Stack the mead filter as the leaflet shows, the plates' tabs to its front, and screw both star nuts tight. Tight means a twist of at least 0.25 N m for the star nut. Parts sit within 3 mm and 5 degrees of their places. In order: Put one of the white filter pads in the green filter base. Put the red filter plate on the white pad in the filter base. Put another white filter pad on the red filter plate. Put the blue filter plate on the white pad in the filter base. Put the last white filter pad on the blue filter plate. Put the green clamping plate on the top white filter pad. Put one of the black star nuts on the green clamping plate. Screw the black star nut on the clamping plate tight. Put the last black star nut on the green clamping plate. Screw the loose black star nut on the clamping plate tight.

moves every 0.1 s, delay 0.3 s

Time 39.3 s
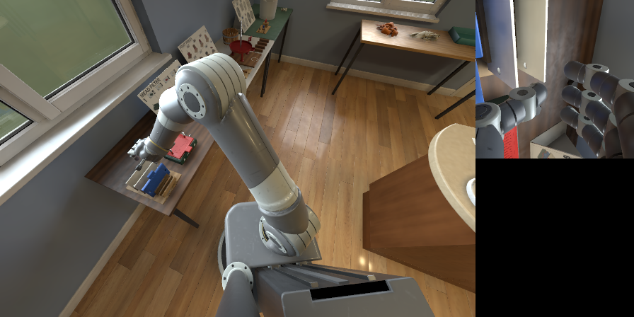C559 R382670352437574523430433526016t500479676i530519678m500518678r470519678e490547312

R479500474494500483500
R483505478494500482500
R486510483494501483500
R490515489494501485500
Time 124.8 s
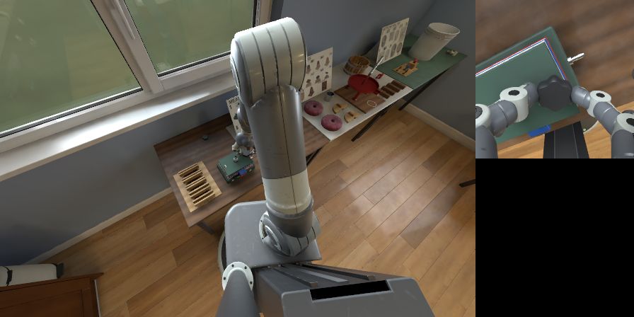C559 R513686368500600499600500495034t500470675i530595676m500528677r470598676e513536312

R500500500500552500500
R500500500500552500500
R501499500500551500500
R501500500500548500500
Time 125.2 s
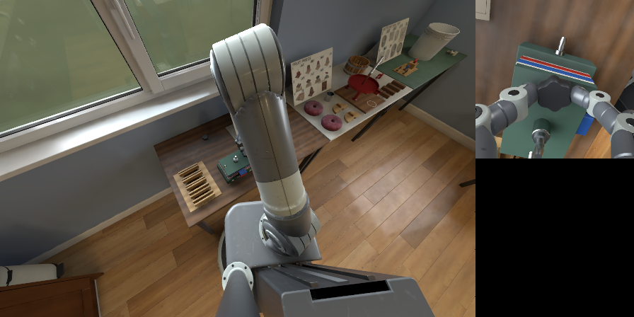C559 R513686368500600500564500423034t500470675i530595676m500527677r470598676e506537310

R501499499500541499500
R501499499500523499500
R501500500500507500500
hold
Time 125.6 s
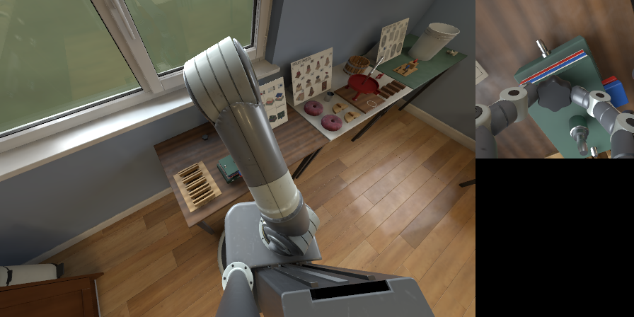C559 R513686368500600500493500400034t500470675i530595676m500527677r470598676e496541308

hold
Rt500514496m500479493
Rt500501500m500499500
Rt500498500m500501500
Rt500497500m500502500
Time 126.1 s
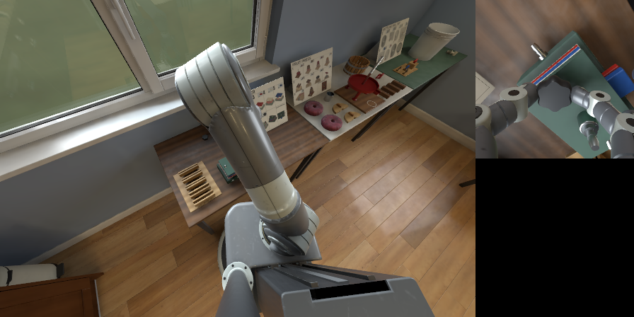C559 R513686368500600500480500402034t500470675i530595676m500527677r470598676e493542307

Rt500496500m500502500
Rm500502500
Rm500502500
Rt500499500i500504498m500502500r500503498
Ri500516491m500502500r500515491
Rt500499500i500517491m500502500r500516490
R500499500500490500500i500516490r500516490
R500499499500473500500i500514489r500514489
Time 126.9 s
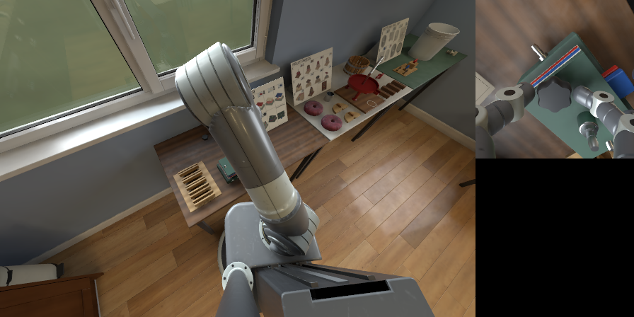C559 R513686368500600500480500402044t500465676i530595676m500532678r470598675e493542307

R500498500500459500500i500510492r500511491
R500498500500452500500i500510492r500508493
R500498500500448500500
R500498500500448500500
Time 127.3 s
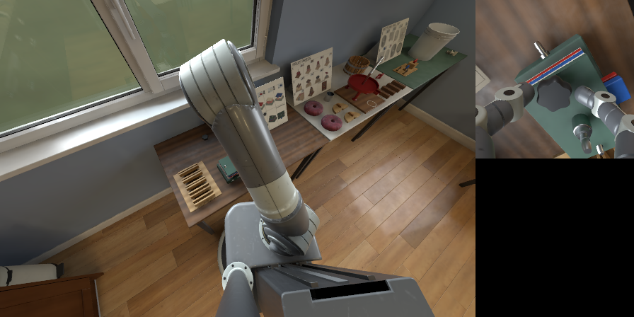C559 R513686368500600500500500400047t500464676i530614665m500534678r470616664e495541307

R500498500500448500500i500501499
R500499500499448500500
R500500500499448500500
R500500500500448500500
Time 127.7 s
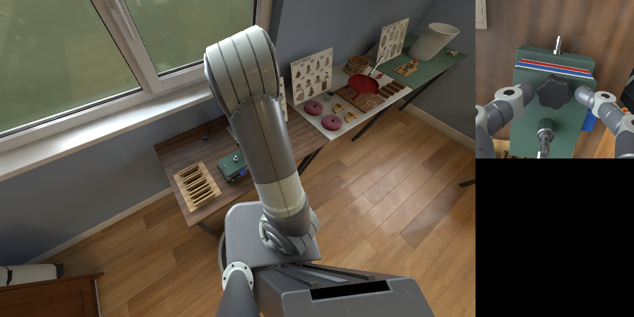C559 R513685368500600500571500429047t500464676i530624658m500534678r470624657e505537309

R501500500500448500500
R501500500500448501500
R500500500500448501500
R500500500500449500500
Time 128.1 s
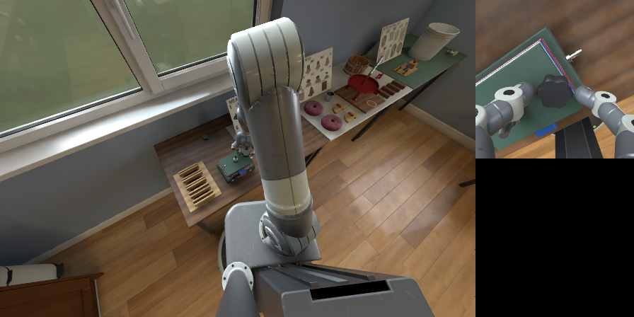C559 R513685368501600500600499504047t500464676i530624657m500534678r470624657e513535311

R500500500500449500500
R500500500499448500500
R500499500499448500500
R500499500500448500500
